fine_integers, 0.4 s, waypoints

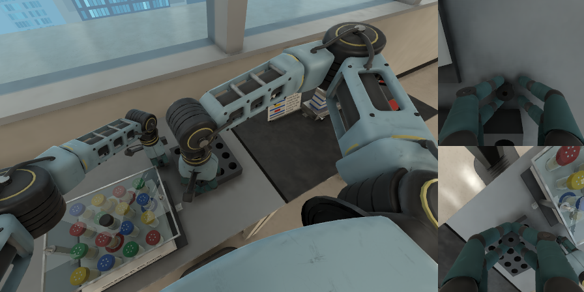R 313 -83 183, 0 0 -100, 57 82 0, 0, tips 19 -5 130, 19 7 130, -19 11 130, -19 -10 131. L 548 7 16, 0 0 -100, 100 0 0, 22, tips 19 19 131, 19 -19 131, -19 -19 131, -19 19 131. Base. Camera 119 -34 612, 53 -27 -81, -45 -89 0
31337,-8294,18305,-9387,-29970,5,0,1877,-488,12962,1857,650,13020,-1857,1090,13036,-1857,-981,13069,54819,718,1570,-22151,-22246,-51,2164,1884,1908,13108,1857,-1876,13079,-1857,-1928,13130,-1857,1888,13120,0,0,0

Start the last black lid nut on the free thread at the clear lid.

31352,-8281,18314,-9387,-29974,27,0,1859,140,12655,1857,-559,12428,-1857,-54,12527,-1857,332,12466,54839,680,1538,-22167,-22254,-69,2071,1851,1973,13093,1857,-1824,13090,-1857,-1827,13136,-1857,1876,13125,-8,9,0
